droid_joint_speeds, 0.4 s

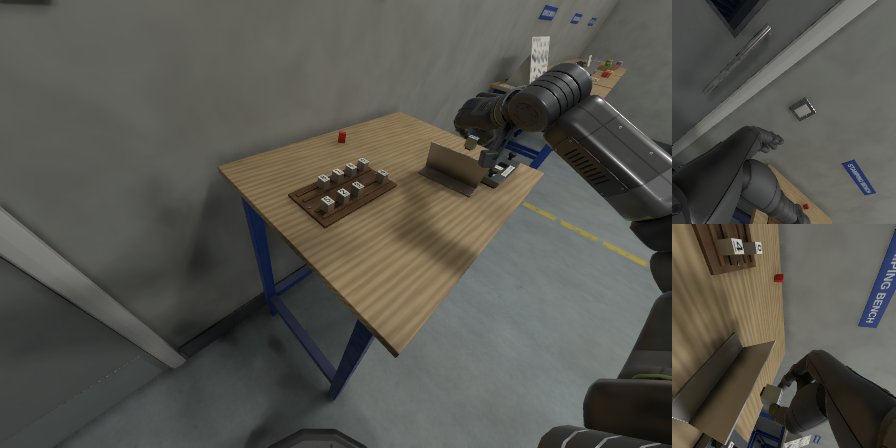R joints 119 81 -83 97 55 -65 -20, 575 -577 130, 27 -73 -63, 94 35 0, 10, tips 18 27 125, 18 60 126, 6 45 63, -10 42 56, -22 42 51. L joints 126 56 -44 138 -109 94 -16, 416 147 349, 64 -76 -5, -73 -63 25, 96, tips 15 12 123, 21 -106 124, 4 -106 125, -13 -107 122, -28 -104 102. Torso joints 127. Base. Camera 204 -36 348, 62 -33 -71, -38 -92 10

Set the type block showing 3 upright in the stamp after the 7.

[-0.03, 0.06, 0.03, -0.86, 0.50, 0.44, -0.94, 1.00, 0.000, 0.000, 0.000, 0.000, 0.000, 0.000, 0.000, 0.000, 0.000, 0.000, 0.000, 0.000, 0.000, 0.000, 0.000, -0.02, 0.01, 0.00, 0.01, -0.01, -0.01, 0.00, 0.00, 0.000, 0.000, 0.000, 0.000, 0.000, 0.000, 0.000, 0.000, 0.000, 0.000, 0.000, 0.000, 0.000, 0.000, 0.000, 0.003, 0.000, 0.000, 0.000]
